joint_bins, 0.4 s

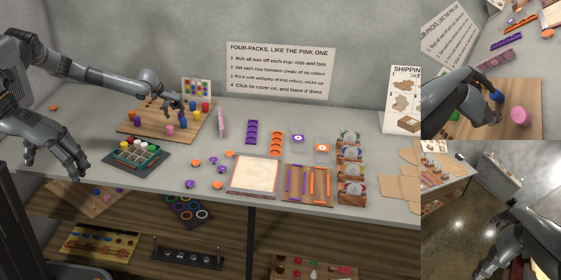R joints 37 126 -17 127 108 -58 37, 495 -340 1377, 0 0 -100, 100 0 0, 96, tips 17 -13 122, 29 106 123, 6 107 125, -18 107 121. L joints -15 52 -1 86 29 -41 41, 441 614 899, -1 0 -100, -83 -56 1, 26, tips 17 -17 124, 26 -75 125, 6 -43 75, -13 -40 67. Torso joints 829. Base. Camera 935 -900 1883, -17 79 -58, 98 19 -3

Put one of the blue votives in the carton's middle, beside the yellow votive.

128 128 128 128 128 128 128 255 128 128 128 128 128 128 128 128 128 128 128 128 160 126 117 86 135 135 119 68 128 128 128 128 128 128 128 128 128 128 128 128 128 128 128 128
